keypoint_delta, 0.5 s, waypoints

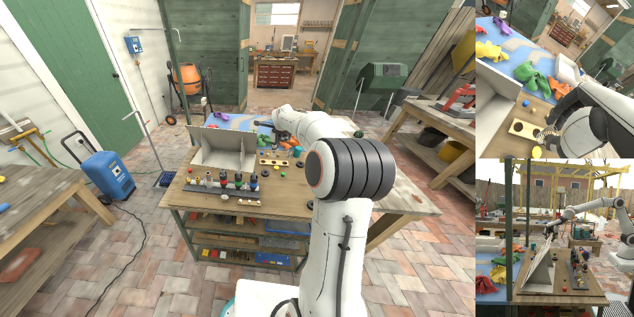R 210 527 735, 1 100 5, 32 -5 94, 18, tips 21 48 177, 34 86 178, 9 87 178, -14 59 80, -31 59 73. Base. Head 6 40. Camera 712, 0 64 77, 100 0 0

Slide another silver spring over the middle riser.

R419467415504499510495502483t500511497i499495498m500494498r499502499l501500500 B500500500 E497500
